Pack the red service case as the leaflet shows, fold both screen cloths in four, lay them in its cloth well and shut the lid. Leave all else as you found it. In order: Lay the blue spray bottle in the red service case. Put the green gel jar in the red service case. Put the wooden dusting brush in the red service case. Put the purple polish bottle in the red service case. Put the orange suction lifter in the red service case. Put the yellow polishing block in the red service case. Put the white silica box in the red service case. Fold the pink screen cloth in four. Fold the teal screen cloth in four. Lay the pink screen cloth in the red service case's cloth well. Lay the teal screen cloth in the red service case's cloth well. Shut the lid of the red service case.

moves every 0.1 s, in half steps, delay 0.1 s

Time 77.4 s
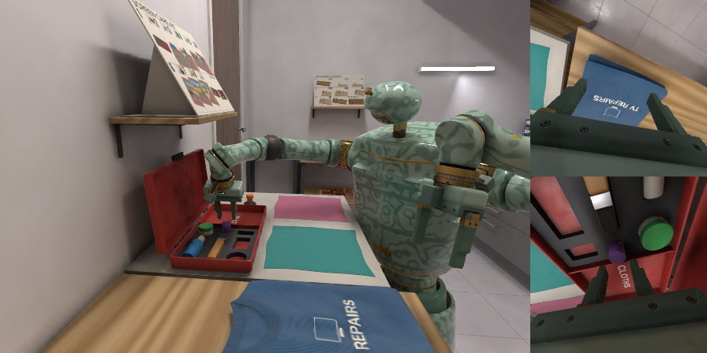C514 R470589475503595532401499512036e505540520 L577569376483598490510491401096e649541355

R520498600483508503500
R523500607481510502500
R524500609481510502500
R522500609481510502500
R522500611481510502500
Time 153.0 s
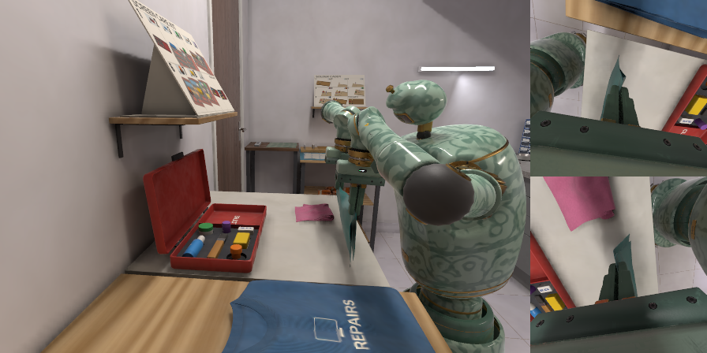C514 R561569484494600502599506488003e568510555 L556570428494600500401494511003e564535357

hold
hold
hold
hold
hold
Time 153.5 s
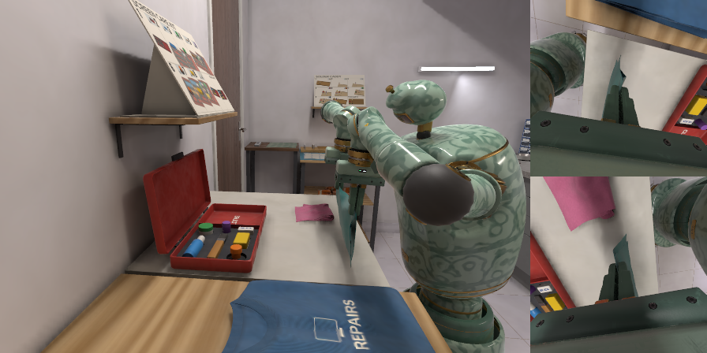C514 R561569484494600501599506488003e568510555 L556570428494600500401494511003e564535357

hold
hold
hold
hold
hold
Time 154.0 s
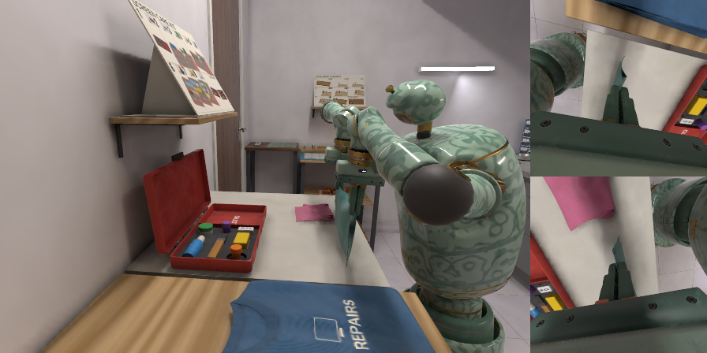C514 R561569484494600501599506488003e568510555 L556570428494600500401494511003e564535357

hold
hold
hold
hold
hold
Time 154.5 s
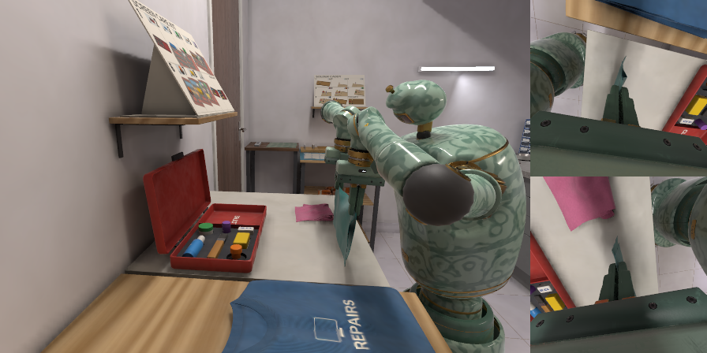C514 R561569484494600501599506488003e568510555 L556570428494600500401494511003e564535357

hold
R484512502498498498500 L484510502
R462526503498498494500 L462526505498498496500
R438542506498500488500 L440542508498500490500
R424552508498500486500 L424550508498500486500
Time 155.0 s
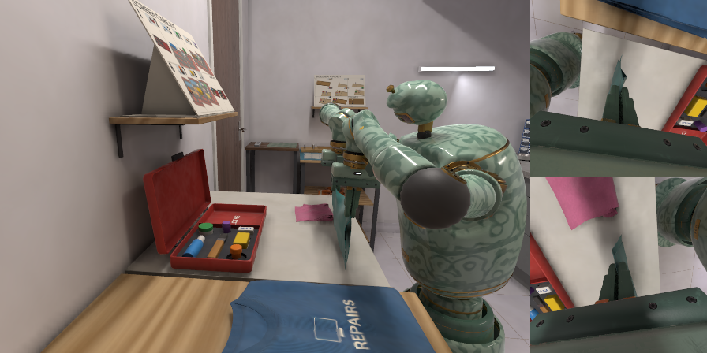C514 R557572484496600501599504489003e566514556 L552573428496600500401496511003e562537358

R420558508498500484500 L418556508498500484500
R420562508499500480500 L418560508498500482500
R422562508499500478500 L418562508499500480500e467550543
R422564508499500478500 L418564508497500478500e465548551
R418560508497500478500 L418560508497500478500e464538561
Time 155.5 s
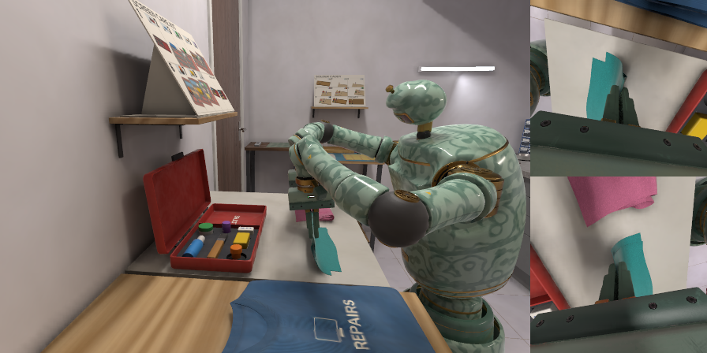C514 R537586486513599499599487489003e558532552 L532587430512599498401512511003e553549367

R418556508497500478500 L418554508499500480500
R434542506498500484500 L434542508498500482500
R454530503498500490500e492544442 L454530505498500488500e475502549
R476514501500500494500e495530464 L476512503e487494528
L492500502500500500500
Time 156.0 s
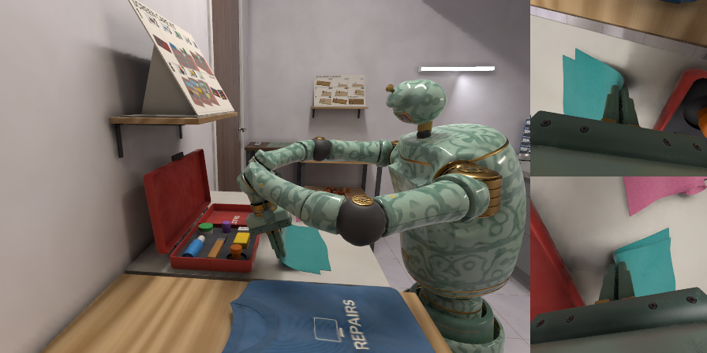C514 R515601488533594496594466490003e553546536 L511602432533594496406533510003e545555384

hold
hold
hold
hold
R502498500500500500519 L502498500500500500519
hold
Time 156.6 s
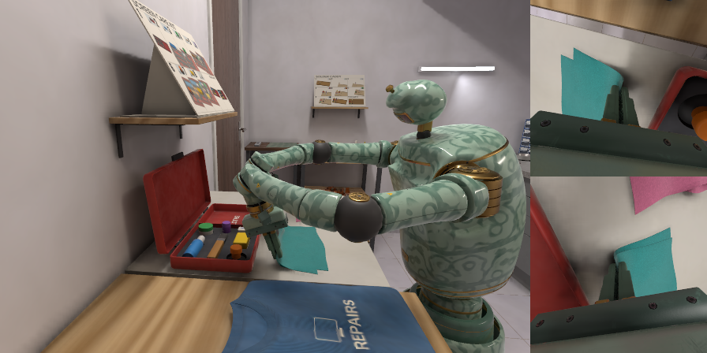C514 R514602488534594497593466489003e553548534 L509603433533594496406534510003e544555385

hold
hold
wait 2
R496488500 L498490500
R488472502 L490474502
R488460500502506502500e502486490 L484460502502508500500
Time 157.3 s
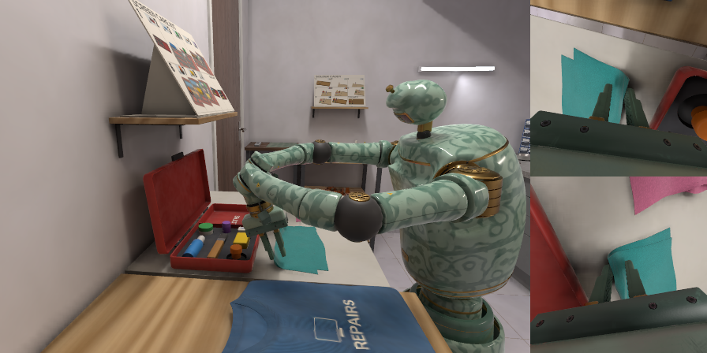C514 R514601488534594497593466489022e553547534 L509602433533594496406534510022e544554385

R496458498504518506500e502484508 L486456504506518502500e496466514
R510470496508532510500 L494466504510532502500e500472504
R528484495512546514500 L506480504514546504500e502486494
R540496491516554516500 L514494504518554504500e504502484
R544498489516558516500 L514496504520558505500e507504480
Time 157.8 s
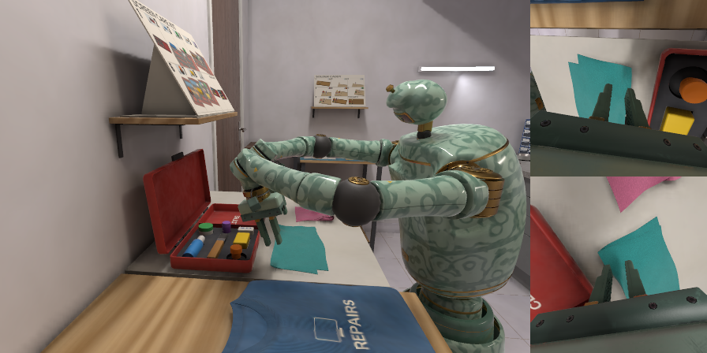C514 R515593487526596495590474466022e554542539 L507593434531595495411530535022e544548387

R546500487514560516500 L516498506518560504500e506510484
R546500483512562518500 L518498510516560506500e504516488
R547498479510562518500 L520498517516560506500e504512490
R547498475508562518500 L518498518516560504500e502512496
R543498469506562518500 L517498526516560504500e500510502
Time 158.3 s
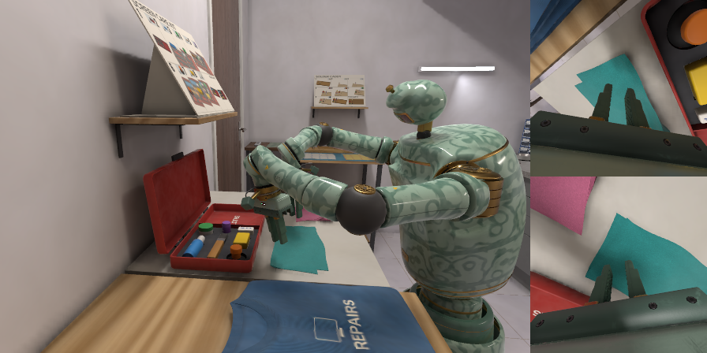C514 R527593483508600498558494419022e557531548 L511593436523597496445516582022e545550383

R541500459502562518500 L519498537514560504500e496508510
R539498445500560518500 L521496553512558504500e491510524
R536498427500558518500 L522496571512556506500
R524500419498546516500 L520498577510542504500
R514506422498530510500 L516504570506526502500
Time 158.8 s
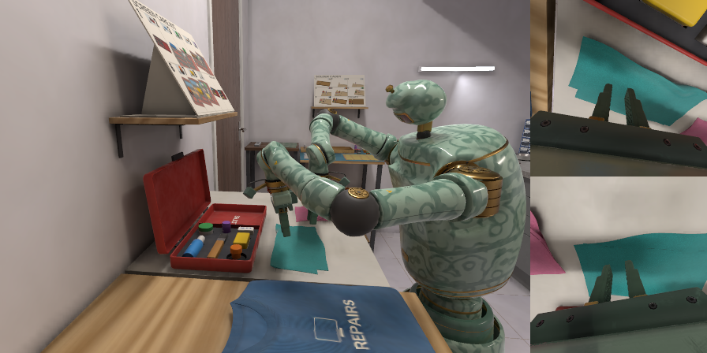C514 R538593469490600501504501400022e560517536 L516592449517599498498503600022e543554389

R505514444498516506500 L509514552502514502500
R503528472 L505528528
R500526490 L504526510
R500512496498500500500 L500512502502500500500
L500500500
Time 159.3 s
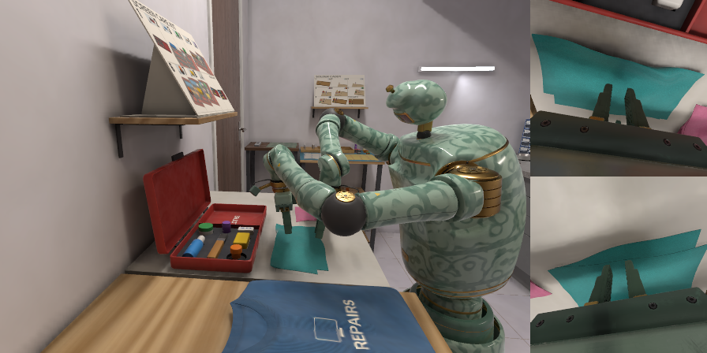C514 R540598457485599502489500401022e561518522 L519597461515599498511501599022e541558398

hold
hold
R498508500500500500526 L502512498500500500526
R492524498 L504534496498500502500
R492536498 L504546496
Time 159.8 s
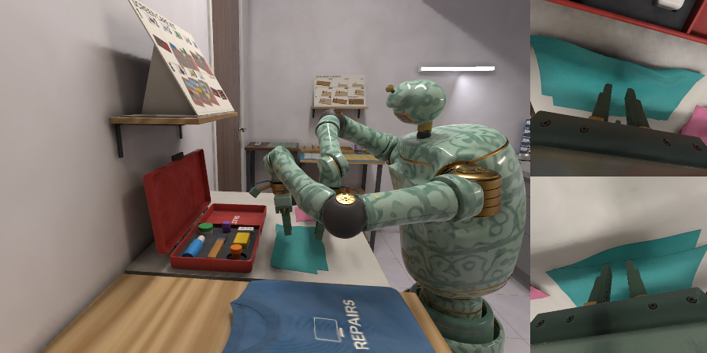C514 R540599456485599501489500401023e560519522 L519598461515599499511500599022e541560397

R496536500 L504546498
R500524500 L502532500
R502512500 L502516500
hold
hold
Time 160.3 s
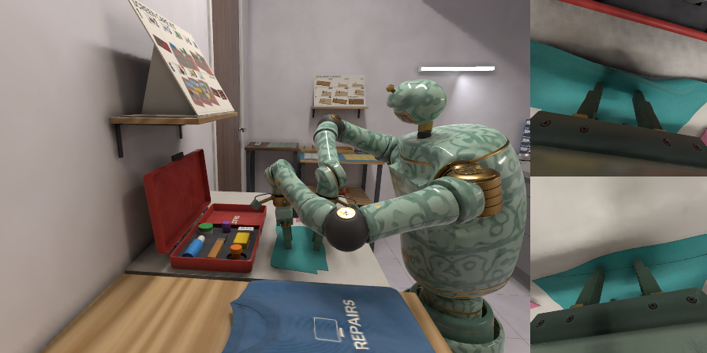C514 R538606456485599501489499401047e559523521 L519607460514599498511500599048e543567397

R502506500 L502506500
hold
hold
L502506500500500498500
R502506500500500500500
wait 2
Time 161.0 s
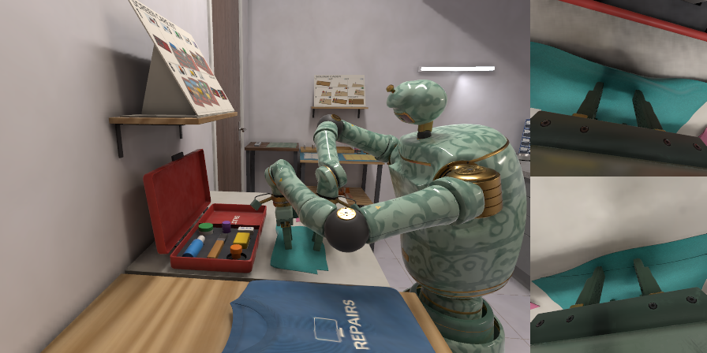C514 R538606456485599501489499401047e559523521 L519607460514599499511500599048e543567397

R502506500500500500494 L502506500500500500494
hold
R500506500502500498494 L500506498500500498494
R500506500502500498494
R500506502500500500500 L500506500498500498494
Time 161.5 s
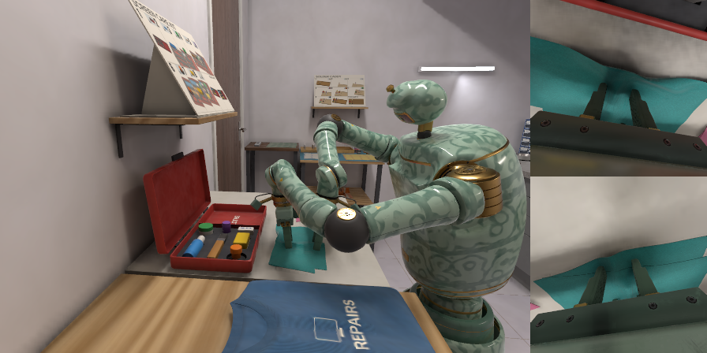C514 R538606456485599500489498401041e559523521 L519607460514599499511500599037e543567396

R502506502500500500494 L500506500498500500500
L502506500500500500494
R500506500502500500494
L500506498500500498494
R502506502500498500494
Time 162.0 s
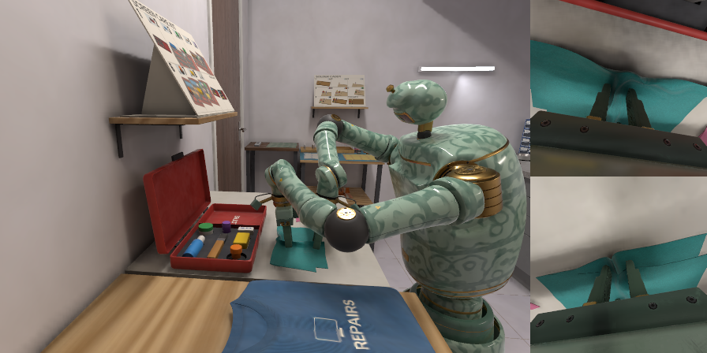C514 R538606456485599500488499401024e559523521 L519607460514599499511500599026e543567397

L500506498498500500494
R502506502500500498494
L500506500500498500494
R502506500502500500496
L500506498500500500497
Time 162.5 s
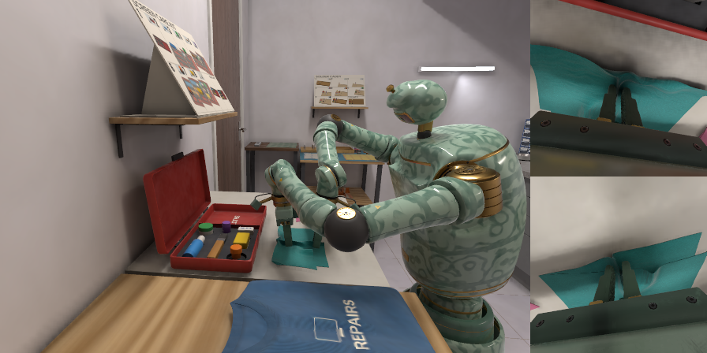C514 R538606456485599500489498401013e559523521 L519607460514599499511500599010e543567397

R502506500500500498497
L500506500500500498497
hold
hold
R502504500500500500497 L500504500
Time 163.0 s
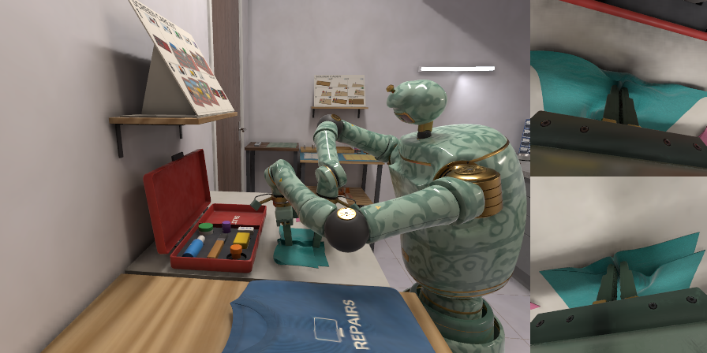C514 R538606456485599500489499401007e559523521 L519607460515599499511499599003e543567396

R502498500 L500500500
R502488498 L500490500500500500504
R502480498 L500480500
R504484500 L502482500
R502492500500498500504
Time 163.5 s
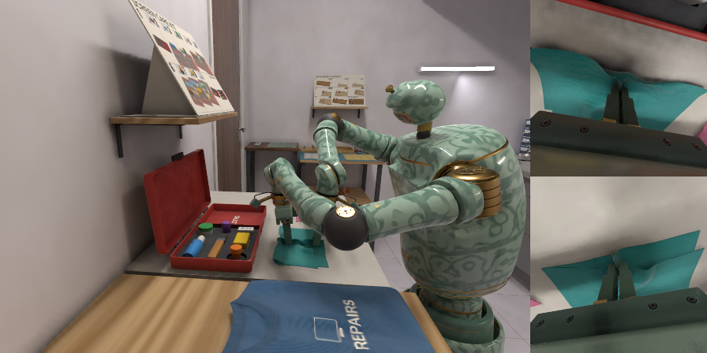C514 R538604456485599501488499401005e559522521 L519605460515599499511500599002e542565396

hold
hold
hold
hold
R502500500
R500488500 L502488500
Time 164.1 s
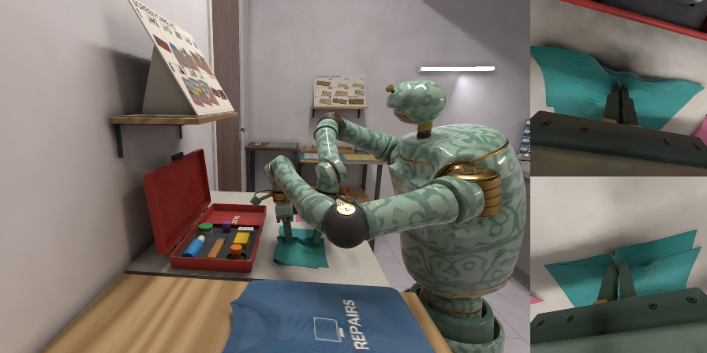C514 R538603456485599500489499401005e559521522 L519604460515599499511500599002e542564396

R498468500 L504468500
R496442504500498500500 L502442502500496500500
R494420510500492500500 L498420506500490500500
R492410518500484500500 L494408508500484500500
R489408524502478500500 L492404508502478502500
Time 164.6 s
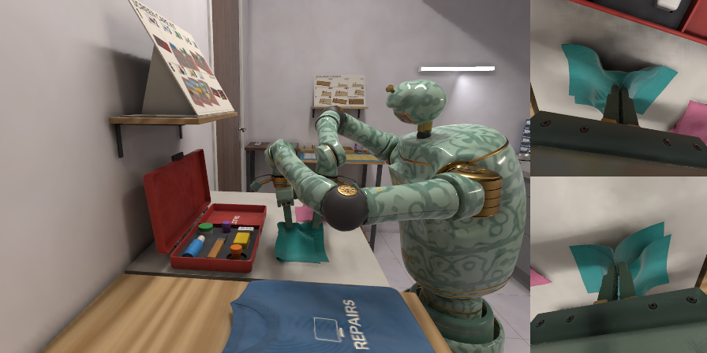C514 R537589457485599499494498400005e561515525 L519590461515599500506500600002e541554396

R487424528506468502500 L490420508504468504500
R483450534508456506500 L488446506508456506500
R479474539510448508500 L488468504512448508500
R479490541512444510500 L490486504512446510500e507504472
R479498539512444510500 L492494506512444510500
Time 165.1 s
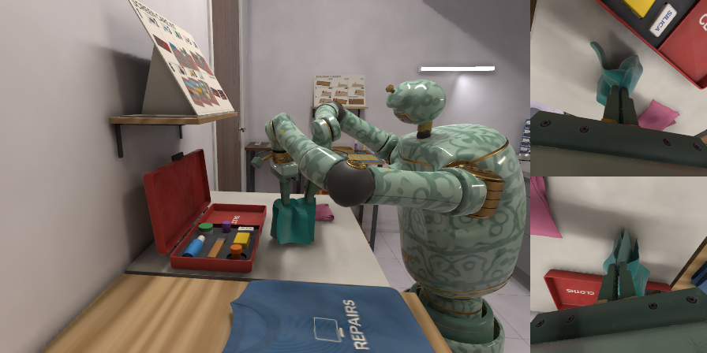C514 R532574467480598499532506406005e563511536 L516574462507599511468492594002e542540394

R475500537512444510500 L496498506512444510500
R473500537512444510500 L498498506512444510500
R473500535512444510500 L498498508512444510500
R471498535512444510500 L500500512512446510500
R471498533512444510500 L502500512512446510500
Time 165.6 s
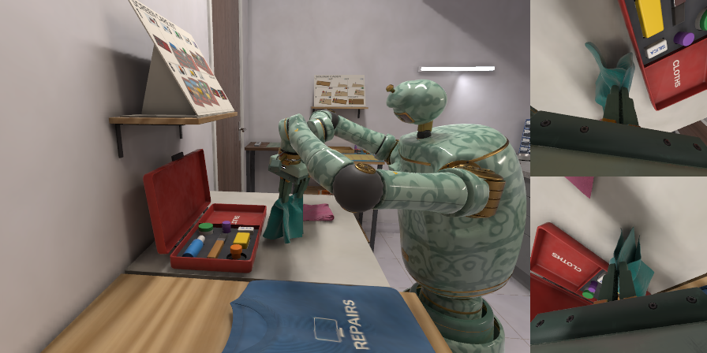C514 R525574477471595496575520437005e561519548 L514574464488597520425478563002e544541388

R469498531512444510500 L502500512512444510500
R467498527512446508500 L504500514512446510500
R471496523510452508500 L504500516510452510500
R479496519508462508500 L502500512508462508500
R488498512506476506500 L504500508506478504500
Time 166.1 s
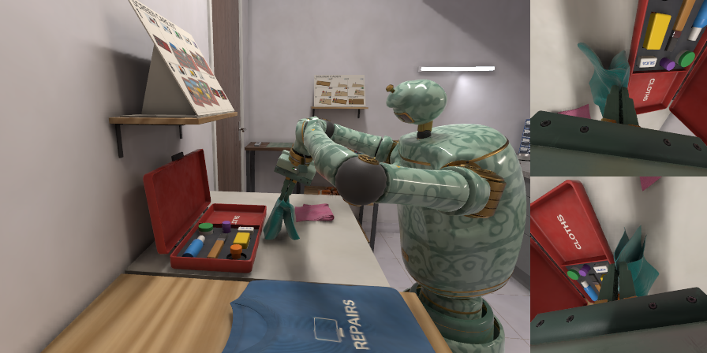C514 R516573485466593490593532482005e561529558 L514574468469593519408465518003e545537387

hold
L500500500500498500500
L500498500500498500500
L502498500
hold
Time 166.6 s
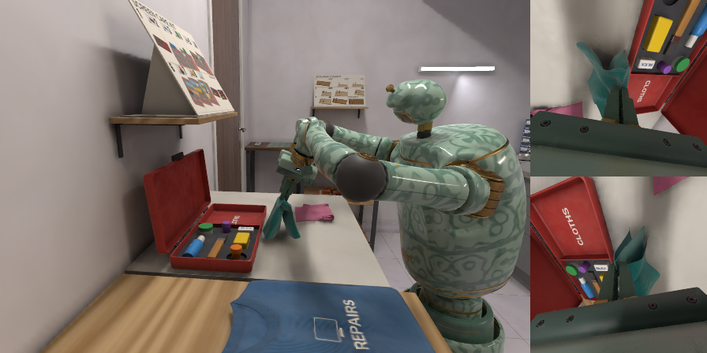C514 R515573486465593489593534489005e561531560 L515574469466592519407464510003e545536388

hold
hold
hold
R502498498
hold
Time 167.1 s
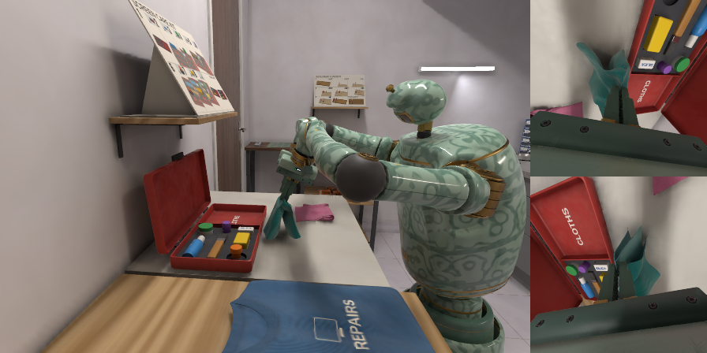C514 R515573486465593489593534489005e561531560 L515574469466592519407464510003e545536388

hold
hold
hold
hold
hold
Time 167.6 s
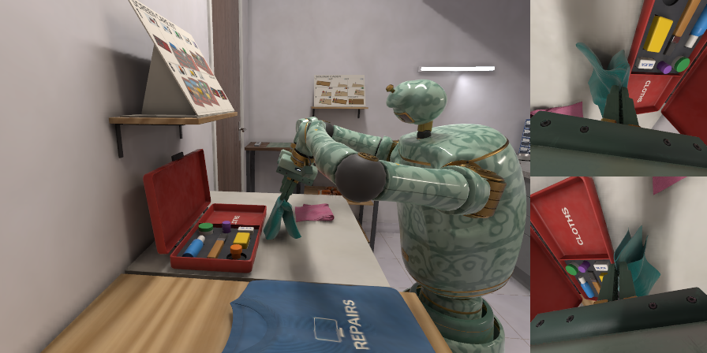C514 R515573486465593489593534489005e560531560 L515574469466592519407464510003e545536388

hold
hold
hold
hold
hold
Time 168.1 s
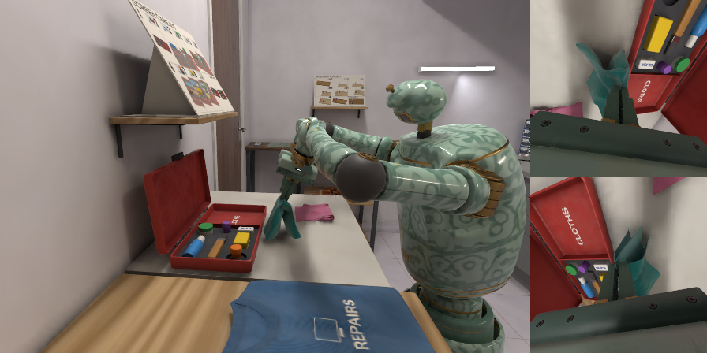C514 R515573486465593489593534489005e560531560 L515574469466592519407464510003e545536388

hold
hold
hold
hold
R516510498500498498500 L516508496
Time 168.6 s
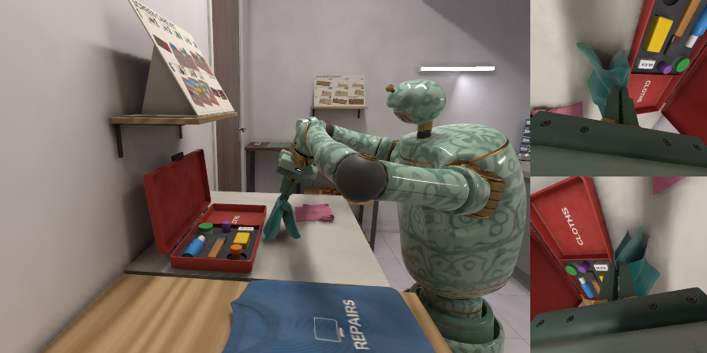C514 R515573486465593489593534489005e561531560 L515574469466592519407464510003e545536388

R534520497 L536520495500500498500
R554532495500498496500 L554534493500500494500
R568542494498498494500 L568544492498500492500
R574550494498500492500 L574552492498500492500
R576552494500500490500 L574554492498500492500e498524492
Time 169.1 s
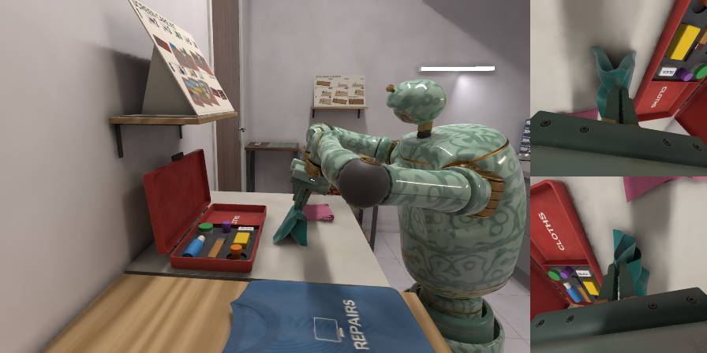C514 R526580485467594488594532490005e561533562 L526582467469593518406467511003e545538385

R574556492500500490500 L574554492498500490500
R574556492498500490500 L574556492498500490500
R576550492498500488500 L574552492500500490500
R574546492498498490500 L572548492500500490500
R560536494500498492500 L560536492498500490500
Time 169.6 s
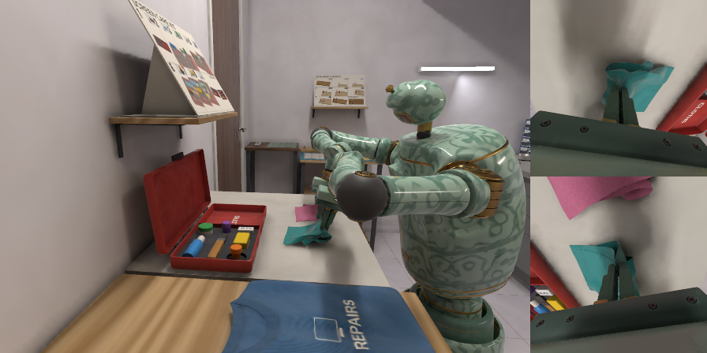C514 R548597483477596487597522490005e560537562 L548598465478596518404475511003e545544384

R540522495500500494500e494518494 L542524495
R524512499e498512498 L524512499498500496500
R508504500500500498500
hold
hold
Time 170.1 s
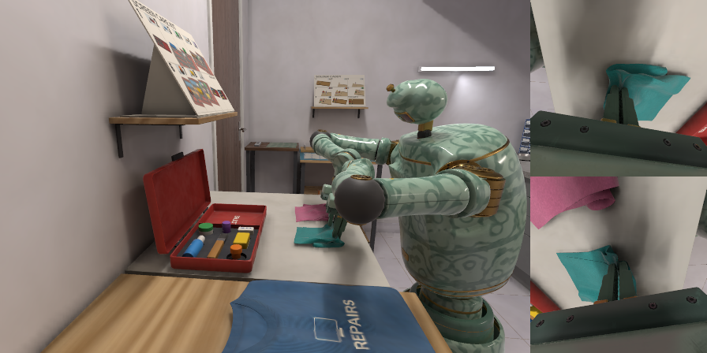C514 R556602482480597487598518490005e559540561 L556603464482597517403480511003e544546385

hold
hold
R502498500500500500517 L500500498500500500520
hold
hold
hold
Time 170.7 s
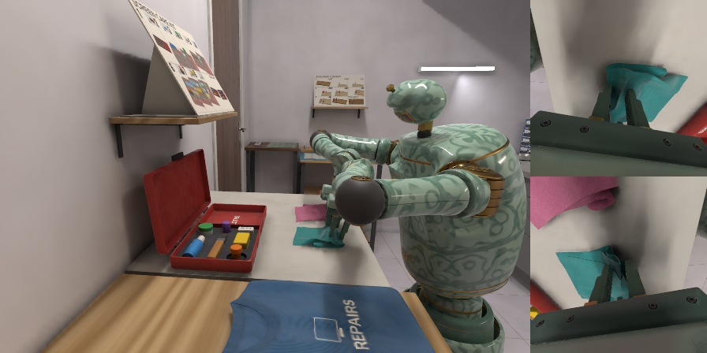C514 R556602482480597487598518490022e559540561 L555603464482597517403480511022e544546385

hold
hold
hold
hold
hold
hold
hold
L502498500
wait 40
R504490500 L504490500
R512474500 L512476500
R520460509 L520464507
R523456527500500498500 L523456521500500498500
